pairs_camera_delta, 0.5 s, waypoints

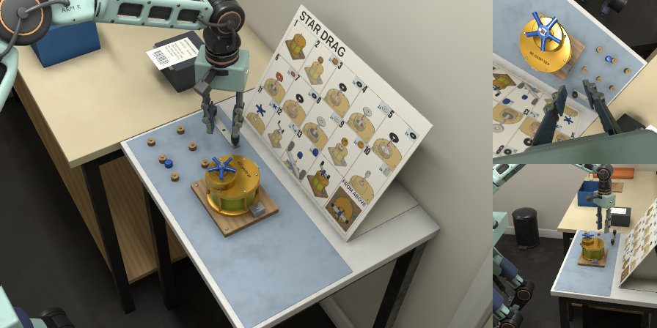R -49 -82 1322, -2 66 75, -98 -14 10, 41. Base. Camera 1857, 1 -65 -76

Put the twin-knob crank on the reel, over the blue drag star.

position x=+1 y=-23 z=+109 rotation rx=+1.0 ry=-24.8 rz=-29.1 grip=-9 | base forward=+0 left=+0 turn_left=+0.0
